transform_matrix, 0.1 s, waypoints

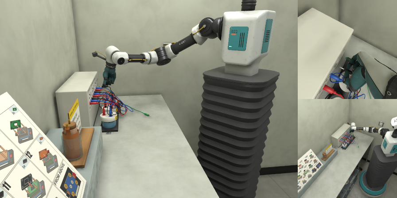R 396 -656 148, 44 12 -89, -57 -73 -38, 1, tips 17 35 107, 18 56 109, 7 45 62, -10 43 56, -22 42 51. Base. Camera 1128 412 512, -69 -65 -33, -69 73 0
matrix: 0.695 -0.569 0.440 0.396 -0.674 -0.729 0.120 -0.656 0.253 -0.380 -0.890 0.148; gripper: 0.001; thumb: 0.017 0.035 0.107; index: 0.018 0.056 0.109; middle: 0.007 0.045 0.062; ring: -0.010 0.043 0.056; little: -0.022 0.042 0.051
base: 0.000 0.000 0.000

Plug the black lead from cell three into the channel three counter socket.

matrix: 0.692 -0.572 0.441 0.400 -0.676 -0.728 0.116 -0.660 0.254 -0.378 -0.890 0.148; gripper: 0.000; thumb: 0.018 0.047 0.100; index: 0.022 0.044 0.101; middle: 0.007 0.045 0.064; ring: -0.010 0.042 0.057; little: -0.022 0.041 0.051
